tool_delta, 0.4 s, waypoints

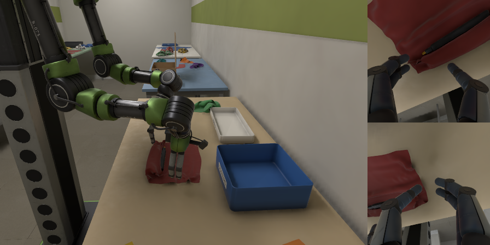R -21 449 631, -9 100 -1, -18 -2 -98, 26, tips 0 -22 146, 12 21 147, -12 21 147. L -97 453 886, -1 100 1, -62 0 -79, 77, tips 0 48 146, 12 -46 147, -12 -46 147. Base. Camera 524, 0 40 91, 100 0 0

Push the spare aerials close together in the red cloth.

R524494499501507488501t500500500i500500500 L525541512501502559501t500500500i500500500m500500500 B500500500
